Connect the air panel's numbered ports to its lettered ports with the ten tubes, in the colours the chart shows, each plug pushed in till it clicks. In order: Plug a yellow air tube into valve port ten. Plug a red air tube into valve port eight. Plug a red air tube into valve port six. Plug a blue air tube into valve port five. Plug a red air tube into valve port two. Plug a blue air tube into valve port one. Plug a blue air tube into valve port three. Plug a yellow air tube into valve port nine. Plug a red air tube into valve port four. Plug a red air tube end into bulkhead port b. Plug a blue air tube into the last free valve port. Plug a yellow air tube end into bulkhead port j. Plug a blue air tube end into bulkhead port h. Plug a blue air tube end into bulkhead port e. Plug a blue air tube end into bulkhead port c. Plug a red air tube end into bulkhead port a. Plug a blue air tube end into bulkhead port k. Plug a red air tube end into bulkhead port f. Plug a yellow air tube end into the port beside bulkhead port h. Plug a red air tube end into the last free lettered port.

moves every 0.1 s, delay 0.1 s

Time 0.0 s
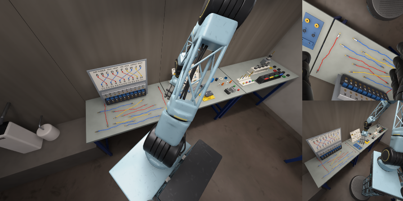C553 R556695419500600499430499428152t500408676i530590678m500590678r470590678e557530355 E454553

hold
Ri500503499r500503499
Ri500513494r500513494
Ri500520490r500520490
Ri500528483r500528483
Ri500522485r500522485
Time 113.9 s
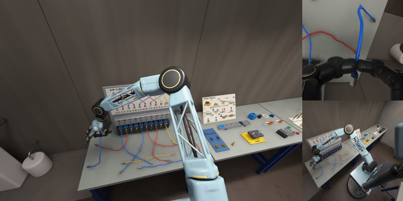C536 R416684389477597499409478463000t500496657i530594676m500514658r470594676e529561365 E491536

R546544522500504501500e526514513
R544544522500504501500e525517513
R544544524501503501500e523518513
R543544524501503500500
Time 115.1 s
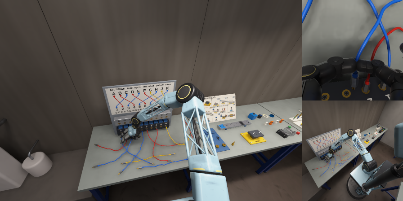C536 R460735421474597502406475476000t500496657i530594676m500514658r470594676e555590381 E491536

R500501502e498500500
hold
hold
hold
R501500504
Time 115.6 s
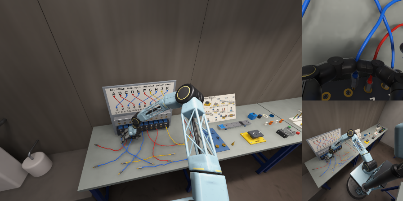C536 R460735422474597503406476476000t500496657i530594676m500514658r470594676e555591382 E491536

R503501508
R504502510
R504502509
R501503508
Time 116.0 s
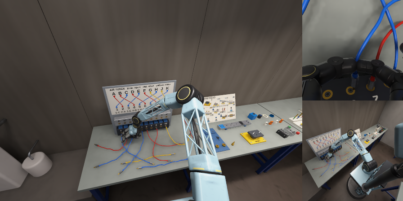C536 R461736425474597503406476476000t500496657i530594676m500514658r470594676e556593382 E491536

R499504508
R497504507
R497502505
R496498503
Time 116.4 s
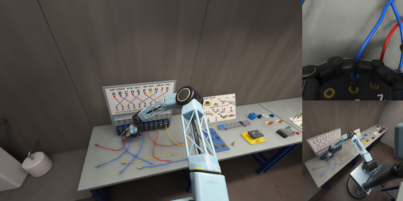C536 R461738428474597502406476476000t500496657i530594676m500514658r470594676e556596383 E491536

R495496501
R496496500
R498498500
hold
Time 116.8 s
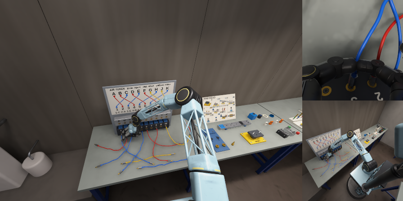C536 R459737429474597503406476476000t500496657i530594676m500514658r470594676e555596384 E491536

hold
R501500504
R502501508
R501501510
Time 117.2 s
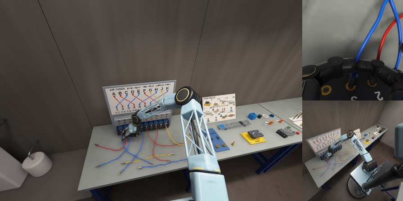C536 R459737430474597503406476476000t500496657i530594676m500514658r470594676e555596384 E491536

R499500511
R499499513
R498500514
R498500513
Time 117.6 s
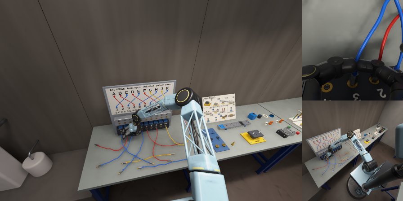C536 R459737433474597502406475475000t500496657i530594676m500514658r470595676e555598385 E491536

R498499510500500500500
R499499510
hold
hold
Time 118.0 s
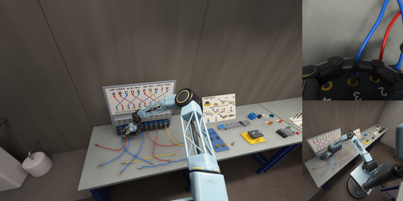C536 R459737434474596502407475475000t500496657i530594676m500514658r470595676e555600385 E491536

hold
R499499509r500499501
R500499505t500512491i500504498m500479488r500503499
R500499501t500499497i500515492m500490495r500508496
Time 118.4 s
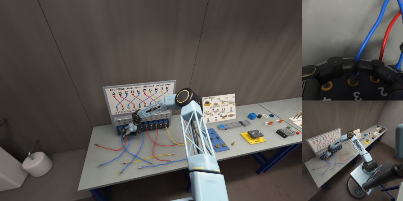C536 R459737434473596502407475475000t500496657i530594676m500514658r470595676e555599385 E491536

R501499500t500486502i500520489m500502501r500517491
R501499499t500483503i500522486m500506502r500518489
R501499499t500483501i500518487m500507502r500516489
Rt500490500m500506502r500514490
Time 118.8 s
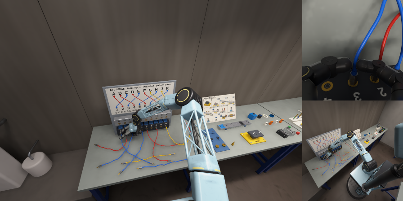C536 R459737432474596503406475475010t500484659i530616664m500517659r470612667e555598384 E491536

R500500498t500496499i500506495m500503501r500509493
R500500499m500500499r500506495
Rt500501500m500499499
Rr500505496
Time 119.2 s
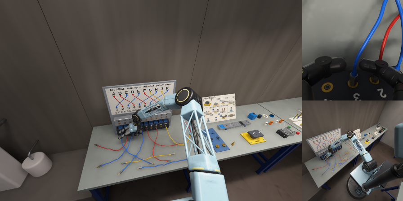C536 R459737432474597502406475475020t500477658i530624657m500521660r470620661e555597384 E491536

Re504503501
Re510509502
R501500500r500501499e516516503
Re518521504
